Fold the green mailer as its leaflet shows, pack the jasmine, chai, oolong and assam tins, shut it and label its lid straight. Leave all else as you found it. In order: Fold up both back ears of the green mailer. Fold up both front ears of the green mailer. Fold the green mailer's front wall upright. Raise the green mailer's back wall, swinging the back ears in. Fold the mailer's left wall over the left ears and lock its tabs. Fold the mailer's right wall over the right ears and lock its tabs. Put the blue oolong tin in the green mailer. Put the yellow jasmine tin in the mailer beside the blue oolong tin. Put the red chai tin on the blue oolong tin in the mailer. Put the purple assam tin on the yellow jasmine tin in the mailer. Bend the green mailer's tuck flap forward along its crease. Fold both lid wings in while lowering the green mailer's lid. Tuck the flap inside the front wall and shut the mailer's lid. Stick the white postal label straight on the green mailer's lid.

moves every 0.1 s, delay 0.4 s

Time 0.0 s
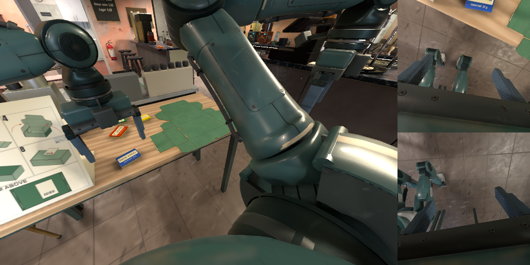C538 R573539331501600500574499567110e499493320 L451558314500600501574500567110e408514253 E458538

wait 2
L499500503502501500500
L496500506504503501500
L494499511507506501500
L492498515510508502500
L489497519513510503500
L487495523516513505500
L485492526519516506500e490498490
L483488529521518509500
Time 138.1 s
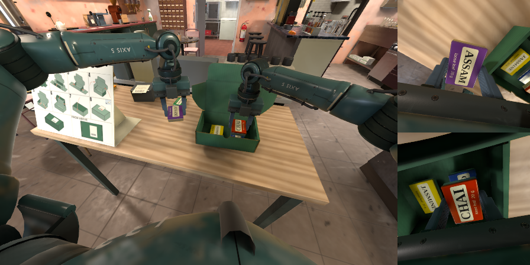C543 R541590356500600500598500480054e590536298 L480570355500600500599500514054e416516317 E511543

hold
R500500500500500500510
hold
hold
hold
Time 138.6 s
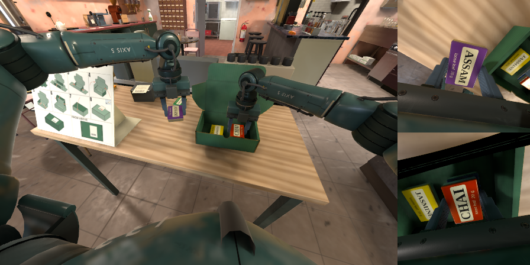C543 R541595356500600500598500480054e590539298 L480570355500600500599500514054e416516317 E511543

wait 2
R500478500 L522503502500506500500e518496506
R502458499500501500466 L544505503500511500500
R510454495501504500500 L555507503500513500500
R519465489502508500500 L555507503500514499500
R529476484503513500500 L554507503501514499500
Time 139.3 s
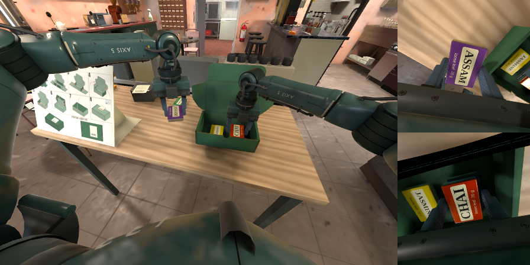C543 R541595356500600500598500480064e590539298 L480570355500600500599500514054e416516317 E511543

R537483480503517500500 L553506503501513499500
R541488478503519501500 L544505502501511500500
R541488478504519501500 L533504502500508500500
R541488477504518500500 L518502501
R541488478504518500500 L506501500500502499500
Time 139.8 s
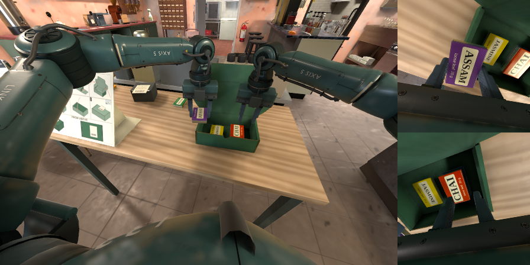C543 R548577352500600503595501469032e597530294 L505574357500600500600500492054e438517323 E511543

R541488478504519500500e529495465
R538489479503518500500e525495466 L499500500500500500500
R524493486502511500500
R509498495
hold
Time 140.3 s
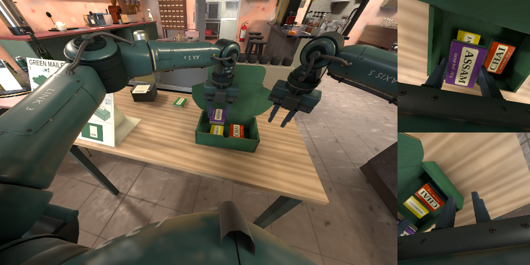C543 R569571341501599511580505440030e616529278 L520576358500600500598500480054e453520324 E511543

hold
L500514502
L501528504
L501536504e503515503
L501532503
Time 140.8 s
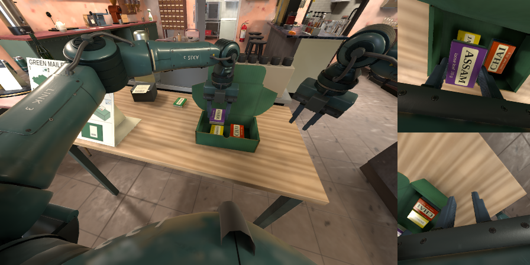C543 R580568335503599514568508428030e623528268 L519575358500600500598500480054e452520324 E511543

L501526502
R500500500 L500520501
L500510500
hold
hold
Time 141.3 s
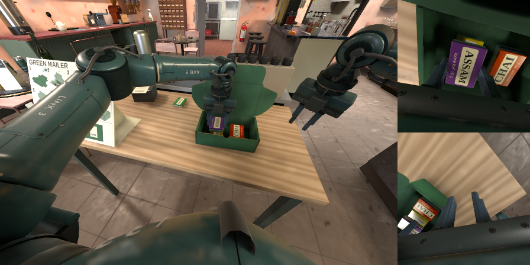C543 R580568335503599514569508428030e623528269 L520588359500600500598500480054e453526325 E511543

hold
L500500500500500500510
hold
hold
hold
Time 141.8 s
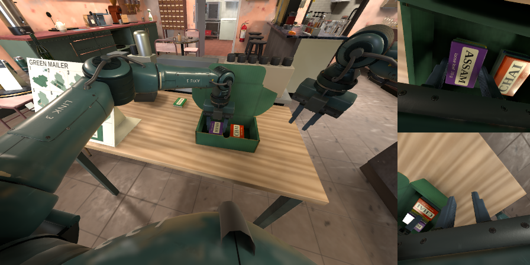C543 R580568335503599514569508428030e623528269 L520593359500600500598500480054e454528326 E511543

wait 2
R500495508498507504500 L500477501
R499490515496513508500 L500456501500499500466
R498487519496516511500 L501448502501496498500
R498488519496516510500 L501456502502491497500
R499489519496516510500 L502462504503486495500
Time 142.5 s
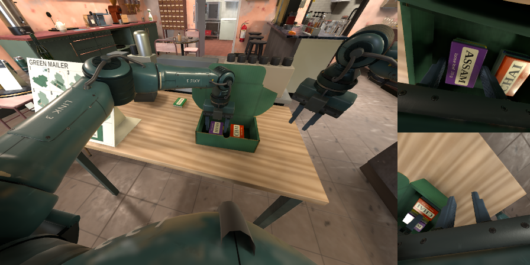C543 R580568335503599514568508427030e623528269 L520593359500600500598500480064e454528326 E511543

R499488519496516510500 L502466504504484494500
R499488519496516510500 L502468505504482494500
R498488519496516510500 L502468505504482494500e494481494
R498488519496516510500 L502468506504482494500
R499487520496517510500 L501468505504482494500
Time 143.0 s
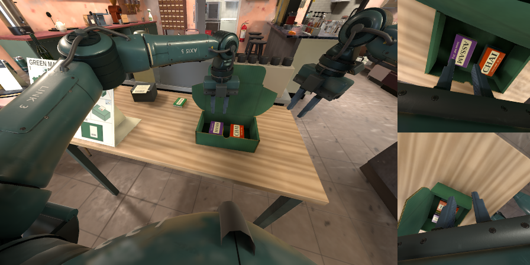C543 R579562345488599507542512410030e618526275 L520569361505600504600495494030e452518324 E511543

R499487520496516510500 L501468505504482494500
R499487520496516510500 L502468506504482494500
R499487520496516510500 L502468506504482494500
R499487520496516510500 L501468506505482493500
R499489518496514508500 L501467506505482493500
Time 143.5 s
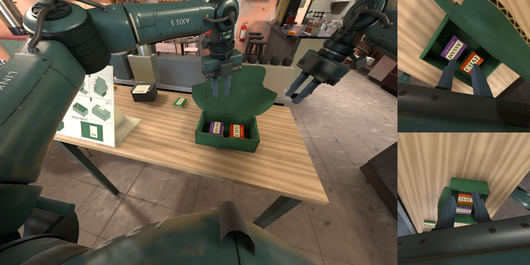C543 R579556354474596505515510402030e612525282 L521554363513598513596485523030e448509321 E511543

R499491515497512506500 L501467505504482494500
R499495508498507504500 L501468505504482494500
R500499503 L501469506504482494500
L501471509504482494500
L501476513504482494500
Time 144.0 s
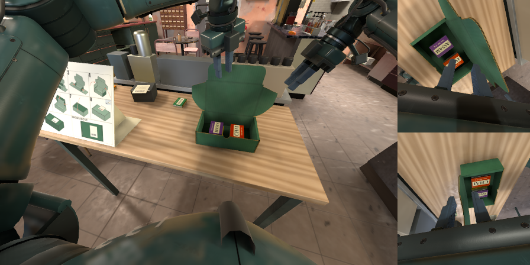C543 R578549365459591508484501401030e603523289 L522536366518595527579470553030e447501317 E511543

L502484520505482494500
L503492526505482494500
L504500529505482494500
L503506530504482494500
L503513528504482493500e515507501
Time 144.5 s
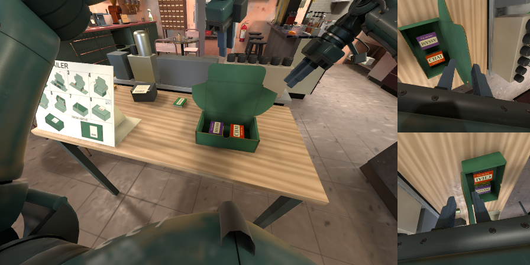C543 R578548366457590509480500402030e600522290 L522521371517590539555458572030e451495313 E511543

L502517524504483494500
L501512514503489496500
hold
L500500500501500500500
hold
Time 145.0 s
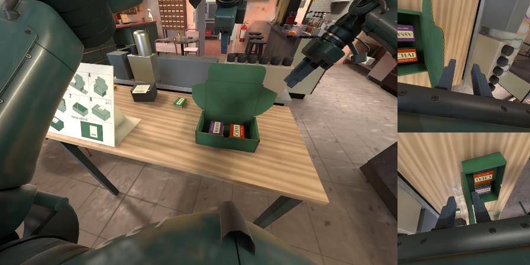C543 R578548366457590509480500402030e601522290 L524523385513585551524448582030e460497313 E511543

hold
R493514503499500500500 L501511500
R485527506498500500500 L501519499
R483532507498500500500 L500517500
R486525504 L500506500
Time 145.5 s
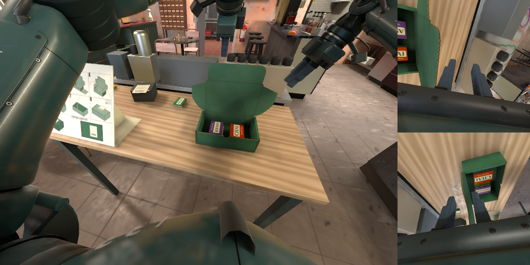C543 R578548366457590509480500402030e600522290 L524525388511584553517445582030e461498314 E511543

R492514501
hold
hold
hold
R500500500500500500470 L500500500
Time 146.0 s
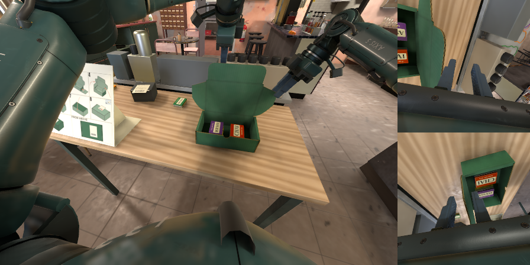C543 R571559368457590507480498402030e600527292 L524531388511584553517445582030e459499315 E511543

hold
hold
hold
hold
hold
hold
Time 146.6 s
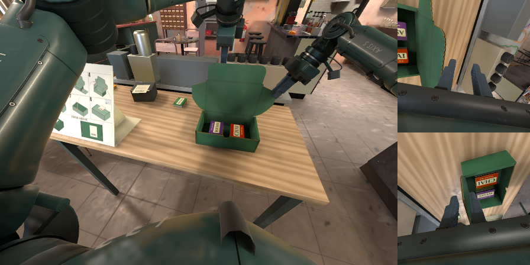C543 R571560368457590507480498402016e600528292 L524531388511584553517445582030e459499315 E511543

hold
L498503492
L496507484
L495509481
L496512481
L496516482
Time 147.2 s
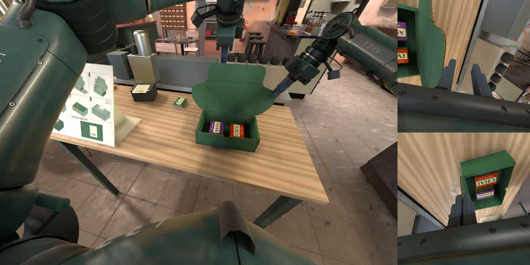C543 R571560368457590507480498402002e600528292 L524531387511584553517445582030e459499315 E511543

R501500500 L496518483
L497522485
L498524488
L498528493
L498530498
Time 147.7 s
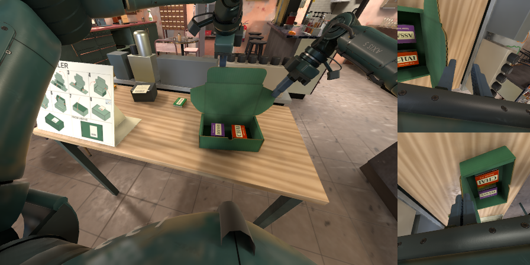C543 R571560369457590508480499402002e600528292 L522535378512583554517445582029e450496314 E511543

L498528500
L499516502
hold
hold
L492487510
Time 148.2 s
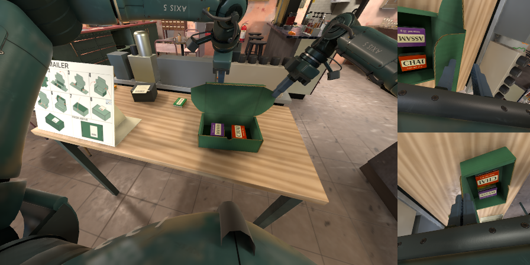C543 R571560369457590507480498402002e600528292 L521544373512584554517445582029e446497315 E511543

L484471517499500500500
L479468520497500499500
L480478515494501497500
L481494511489502495500
L480506507485503493500
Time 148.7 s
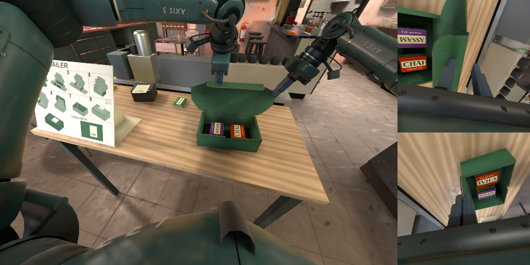C543 R571560368457590507480498402002e600528292 L519541375511584553517445582030e446497315 E511543

L480513506484503492500
L480513505483503492500
L480513504483503492500
L480512504483503492500
L480512504483503493500
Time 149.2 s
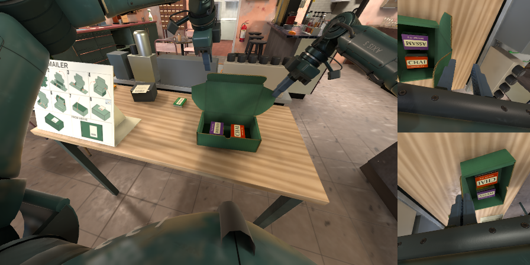C543 R571560368457590507480498402002e600528292 L509536381520591537516459590030e440500316 E511543

L480512505482503493500
L481512504483503492500
L484514503484503493500
L494521500490502495500
L507528498
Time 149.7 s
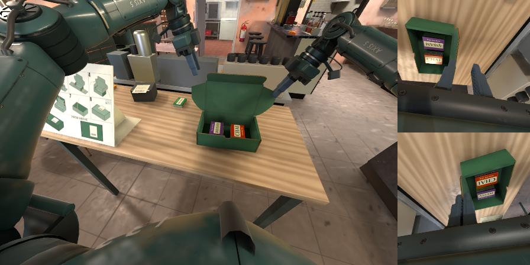C543 R571560368457590507480498402002e600528292 L499542384535594507518486597030e437510321 E511543

L512529497
L512525497
L508515497
L502505499
hold
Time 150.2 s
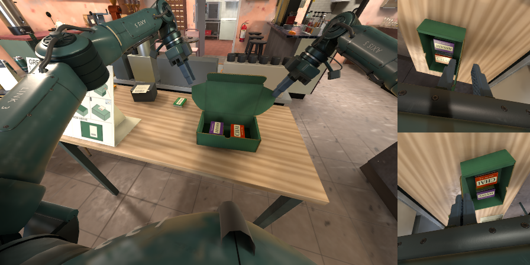C543 R571560368457590507480498402002e600528292 L496552384543590489521503598030e442519324 E511543

hold
L500500500500500500470
hold
hold
hold
hold
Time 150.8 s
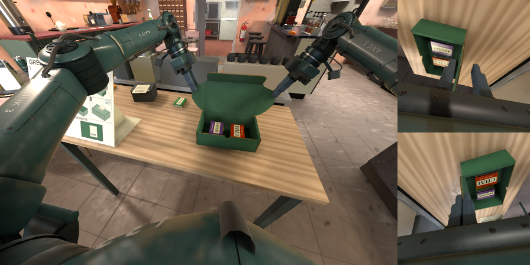C543 R571560368457590507480498402002e600528292 L498558383543590489521502598030e440522325 E511543

hold
hold
L500500500
hold
hold
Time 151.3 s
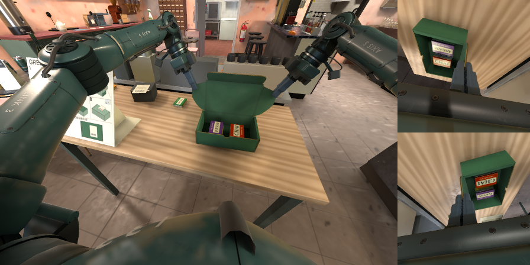C543 R571560368457590507480498402002e600528292 L498558383543590489521502598002e440522325 E511543

R499500497501508500500 L500500498500492500500e486494497
R498500494501515500500 L500500495501485500500
R497499492502519500500 L500500492501481500500
R497499492502519500500 L500500493501481500500
R496499493501519500500 L501500493501481500500
R496499494500519501500 L501500493500481500500
R495499494500520501500 L502500493500480500500
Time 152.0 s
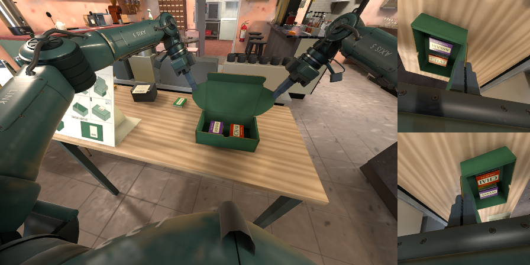C543 R571560367459590513466499406002e605529289 L498558382544590496507501600001e434520324 E511543

R495499494500520501500e510492488 L502499493500481500500
R495499495500519501500e507492491 L503499493499481500500
R494499496500519501500 L503499493499480500500
R494500496500519500500 L504500494499480500500
R494499496500519500500 L504500494500481501500
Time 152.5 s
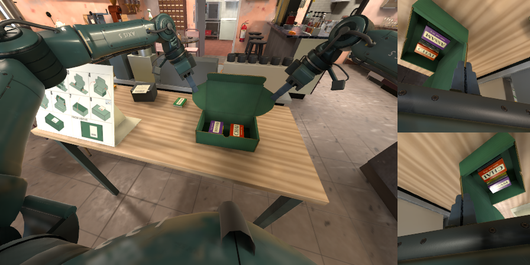C543 R569560363466590528436500423002e614529281 L499558379543590513473499596001e423516320 E511543

R494500496500519501500 L504499494500481501500
R493500497500519501500 L505500494500481500500e506484495
R493500497500519501500 L505500495500481500500
R492500498499519501500 L506500495500481500500
R492500498499519501500 L506499495499481500500
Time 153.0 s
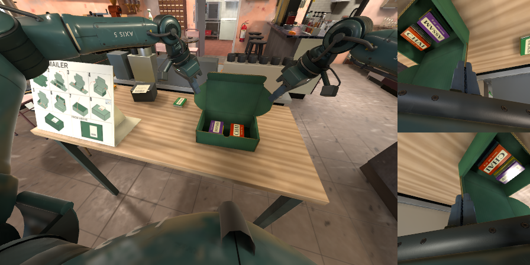C543 R566560361477590537416501446002e617525277 L500558376537590525444500583001e420511317 E511543

R492500499500520501500 L506499496499480500500
R492500499500519501500 L507499496500481500500
R493500500500519500500 L507500496500481499500
R492500500500519500500 L507500497500481499500
R492501500500518501500 L507500497500482499500
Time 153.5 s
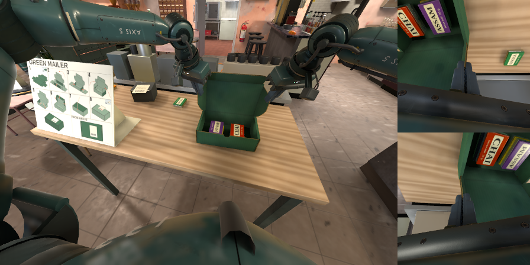C543 R562560360492590543402500482002e615522278 L503558372524590536417500556001e425503314 E511543

R493502498503516501500 L506500496503484499500
R494504495506513500500 L504502493507487498500
R495506490512507498500 L501505489512493497500e500485490
R497509486516502497500 L498508487516498496500
R497511485518500497500 L497510485518500496500e492491492
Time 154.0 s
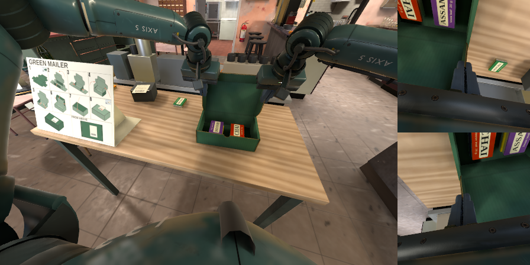C543 R559560359507589544401501515002e609519283 L506558371511590543403500526001e434498314 E511543

R497513486518500497500 L496512485518500496500e491502500
R497513487518501496500 L497513487518500496500e493511507
R498514488518501496500 L498513488519500496500e496517511
R499515489518500496500e503511500 L498514489519500496500
R499516490518500496500 L498515490519500495500
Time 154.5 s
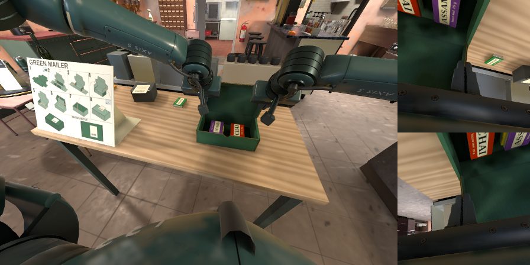C543 R556564354515575565403499524002e612519280 L506562365512575565402500517001e434492310 E511543

R498516491518501497500 L498515491519500495500
R495517492518500497500e488502513 L499515492518500495500
R489517493514499498500e465462522 L499513494515500496500
R494513495510499498500e443432523 L500510495511500497500
R499511496507499498500e435436519 L501509497509501499500
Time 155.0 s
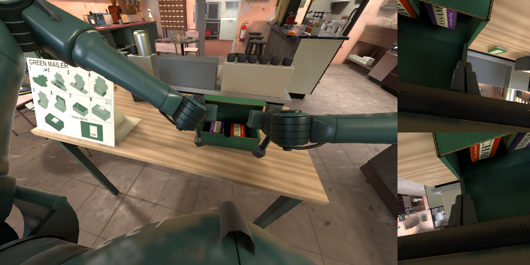C543 R555571348520548586403499523002e614525279 L505569359517548586402501518001e434499314 E511543

R502510497506499498500e439456515 L503508497508501500500
R501506498504500499500e461479509 L503504499505501500500
R500503500e483492503
hold
L501500500500500500500
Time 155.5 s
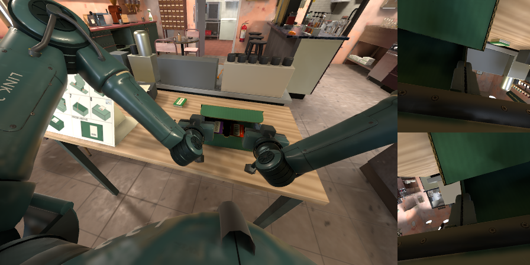C543 R554577345522526594403497523002e595508289 L504575356518527595402503518001e442509321 E511543

hold
L501500501
L501499501500500501512
hold
L501500501500500500500
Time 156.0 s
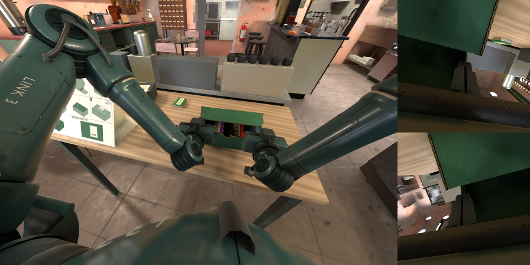C543 R555578344522521595403497523002e584503291 L504576355518522596402503518001e444511322 E511543

hold
L500500499
L498499494499501501500
L496497488498501502500e498492497
L490495484496502503500e492487494
L485494484493502505500
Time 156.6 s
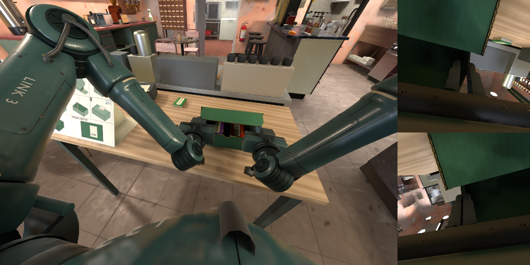C543 R555578344522521595403497523002e584503291 L504576355518522596402503518014e444511322 E511543

L476495492489502508500
L474495501486503510500e452479481
L479492505485505512500e449486479
L488489505486507513500e456493481
L493488505487508514500e464499485
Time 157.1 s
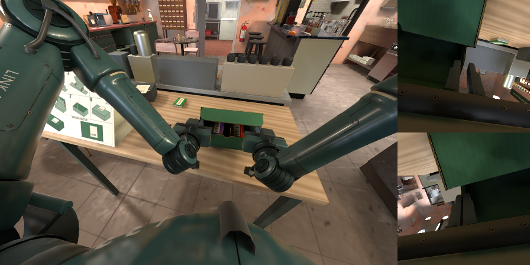C543 R554578344521521595403497523002e584504291 L500574349520529594402500521013e441506319 E511543

L495488505488508514500e473502489
L496488504488508514500e482500490
L498488503488508514540e492492490
L501487502489510514540
L504487502491512513540
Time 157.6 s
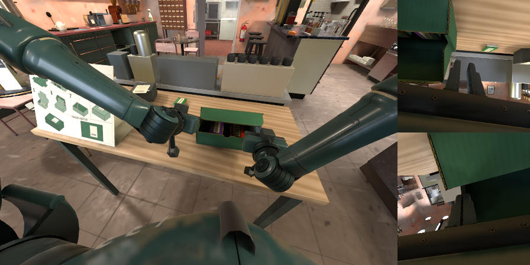C543 R554578344521521595403497523002e584503291 L492570351519554582406485532013e418500310 E511543

L507488501491513512540
L509489501491514512534
L511489501492515512500
L512489500492515511500
L512490499491514511500
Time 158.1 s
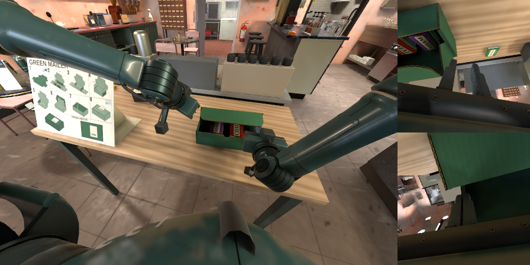C543 R554578344522521595403497523002e584503291 L491563352516573566419471551031e414496305 E511543

L512490500491514512500
L513491500492515512500
L515493500492515511500
L517496499492515510500
L518498499492516509506
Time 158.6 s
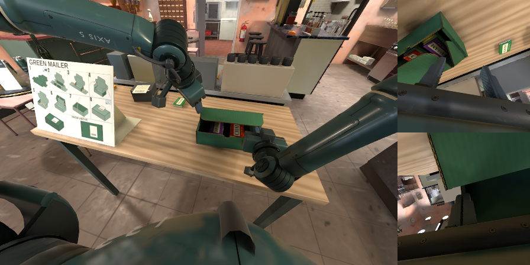C543 R554578344522521595403497523002e584503291 L497557352514585550441467573065e419493306 E511543

L520501499492517507500
L521503500493518506505
L523505500493518506500
L524506499492518506504
L524507499492517506500
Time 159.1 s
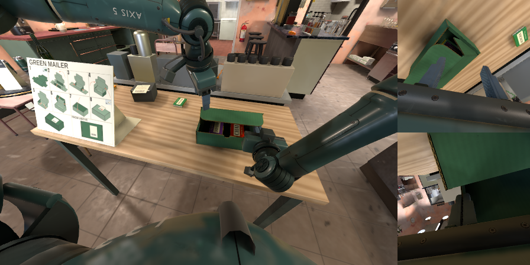C543 R554578344521521595403497523002e584503291 L505554352508594534470470590070e430494310 E511543

L523507499493517506492
L520510498494515505500
L515512497495512503500
L508509497497507502500
L503503499
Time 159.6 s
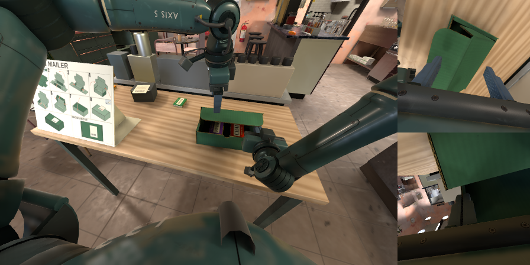C543 R554578344522521595403497523002e584503291 L516556351506598518503482598079e443499316 E511543

hold
hold
hold
hold
R500501501499500500512
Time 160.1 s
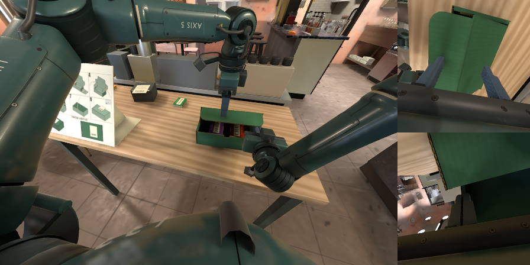C543 R554578344521521595403497523002e584503291 L523560350502599510521490597071e452503318 E511543

hold
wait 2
R500499497499500500500
R499498491498500499500e509501497
R500496484496499499500e517501493
R504495479493498498500e525497486
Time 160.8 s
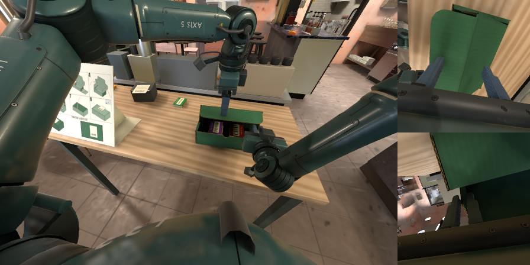C543 R554578344521522595403497522014e584503291 L523560350502599510521490597071e452503318 E511543

R513494482489497498486e538493474
R523495490485497499500e551493460
R527496503483497502500e555497452
R521497516483496506500e548505455
R517496525483495509500e538510462
